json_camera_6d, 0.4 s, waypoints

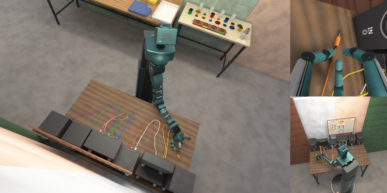R 278 455 1304, -4 98 21, -81 9 -58, 22, tips 0 -19 152, 17 10 152, -16 10 152. Base. Camera 1374, 11 -47 -88
{"arm": {"position": [0.278, 0.455, 1.304], "rotation": [0.589, 0.190, -0.786, -0.807, 0.087, -0.584], "gripper": 0.022, "thumb": [0.000, -0.019, 0.152], "index": [0.017, 0.010, 0.152], "middle": [-0.016, 0.010, 0.152]}, "base": [0.000, 0.000, 0.000]}

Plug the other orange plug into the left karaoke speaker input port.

{"arm": {"position": [0.279, 0.489, 1.293], "rotation": [0.774, -0.050, -0.632, -0.559, 0.416, -0.717], "gripper": 0.022, "thumb": [0.000, -0.020, 0.152], "index": [0.017, 0.010, 0.152], "middle": [-0.016, 0.009, 0.152]}, "base": [0.000, 0.000, 0.000]}
